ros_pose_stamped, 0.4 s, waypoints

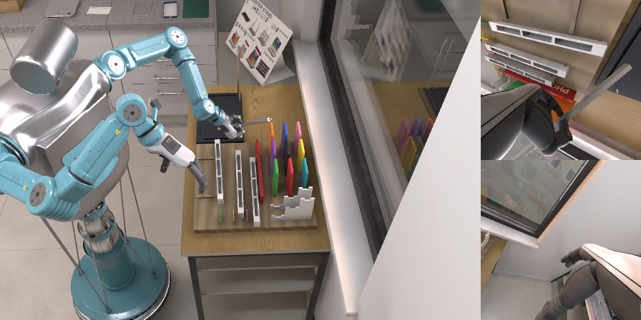R 539 -73 580, 0 0 -100, 100 0 0, 96, tips 15 -12 123, 21 106 124, 4 106 125. L 387 546 168, 29 91 -31, -53 42 74, 2, tips 18 -33 107, 19 -56 108, 6 -44 64. Base. Camera 1011 -653 1466, -31 59 -75, 88 47 0
right_pose: {position: {x: 0.5386, y: -0.0726, z: 0.5797}, orientation: {x: -0.707, y: -0.707, z: -0.001, w: 0.000}}
right_gripper: {position: 0.0960}
right_thumb: {thumb_x: 0.0150, thumb_y: -0.0120, thumb_z: 0.1231}
right_index: {index_x: 0.0212, index_y: 0.1056, index_z: 0.1243}
right_middle: {middle_x: 0.0040, middle_y: 0.1063, middle_z: 0.1253}
left_pose: {position: {x: 0.3868, y: 0.5465, z: 0.1680}, orientation: {x: -0.153, y: 0.796, z: 0.516, w: 0.278}}
left_gripper: {position: 0.0022}
left_thumb: {thumb_x: 0.0180, thumb_y: -0.0330, thumb_z: 0.1072}
left_index: {index_x: 0.0195, index_y: -0.0561, index_z: 0.1085}
left_middle: {middle_x: 0.0064, middle_y: -0.0444, middle_z: 0.0636}
base: {forward: 0.0000, left: 0.0000, turn_left: 0.000}

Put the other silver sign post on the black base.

right_pose: {position: {x: 0.5385, y: -0.0727, z: 0.5798}, orientation: {x: -0.707, y: -0.707, z: -0.001, w: 0.000}}
left_pose: {position: {x: 0.3960, y: 0.6167, z: 0.1800}, orientation: {x: -0.324, y: 0.665, z: 0.596, w: 0.312}}
left_gripper: {position: 0.0000}
left_thumb: {thumb_x: 0.0187, thumb_y: -0.0410, thumb_z: 0.1030}
left_index: {index_x: 0.0205, index_y: -0.0475, index_z: 0.1033}
left_middle: {middle_x: 0.0063, middle_y: -0.0444, middle_z: 0.0635}
base: {forward: 0.0001, left: 0.0000, turn_left: 0.000}
